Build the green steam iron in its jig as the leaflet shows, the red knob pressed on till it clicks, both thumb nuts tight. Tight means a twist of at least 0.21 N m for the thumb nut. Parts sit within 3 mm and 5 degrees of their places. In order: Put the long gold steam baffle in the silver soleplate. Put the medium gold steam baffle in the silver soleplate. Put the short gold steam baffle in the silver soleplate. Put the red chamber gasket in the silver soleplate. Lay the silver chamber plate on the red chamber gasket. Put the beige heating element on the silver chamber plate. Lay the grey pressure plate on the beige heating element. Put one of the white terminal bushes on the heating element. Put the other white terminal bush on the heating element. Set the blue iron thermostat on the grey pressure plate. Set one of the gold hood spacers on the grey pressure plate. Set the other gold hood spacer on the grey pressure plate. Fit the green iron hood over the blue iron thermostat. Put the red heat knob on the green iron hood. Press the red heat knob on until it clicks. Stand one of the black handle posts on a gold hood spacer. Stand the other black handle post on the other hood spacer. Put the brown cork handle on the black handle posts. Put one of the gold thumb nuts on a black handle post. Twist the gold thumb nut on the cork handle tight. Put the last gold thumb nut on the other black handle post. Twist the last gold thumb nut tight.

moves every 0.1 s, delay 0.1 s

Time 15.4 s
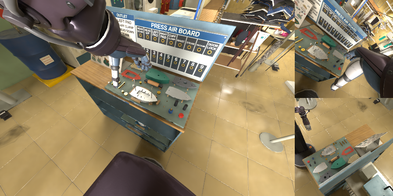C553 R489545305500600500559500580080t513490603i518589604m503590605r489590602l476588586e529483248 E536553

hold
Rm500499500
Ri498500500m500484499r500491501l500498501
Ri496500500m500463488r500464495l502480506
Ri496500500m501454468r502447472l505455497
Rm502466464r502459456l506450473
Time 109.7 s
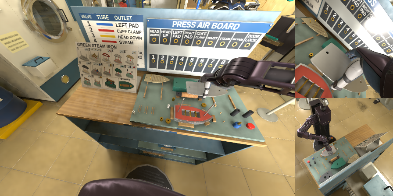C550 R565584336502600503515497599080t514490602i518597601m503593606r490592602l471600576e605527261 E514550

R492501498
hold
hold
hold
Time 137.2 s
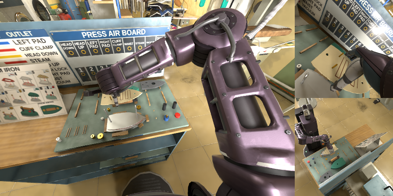C547 R465585332495600507480492598080t514488602i518593603m503590607r489588602l471600576e536518308 E494547

hold
R501500489
R502501479
R503501470499500500500e497491495
R503502469e492483490
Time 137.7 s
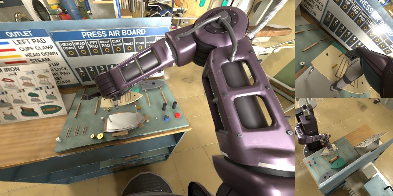C547 R466586325495600506480493598080t514488602i518593603m503590607r489588602l471600576e535517307 E494547

R502505475e491486491
R501508483499500499500
R500507492
hold
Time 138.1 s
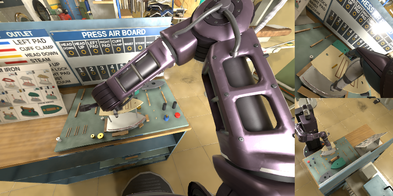C547 R467588318495600505480494598080t514488602i518593603m503590607r489588602l471600576e533514305 E494547

R500500499
hold
hold
hold
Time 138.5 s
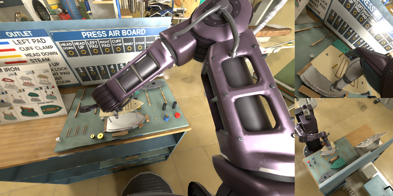C547 R467588318495600505480494598080t514488602i518593603m503590607r489588602l471600576e533514305 E494547

hold
hold
R499500500499500500500
hold
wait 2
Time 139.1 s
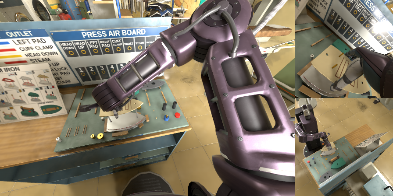C547 R467588318495600504480495598080t514488602i518593603m503590607r489588602l471600576e533514305 E494547

R500503499
R500506499
R500508499
R499507499
hold
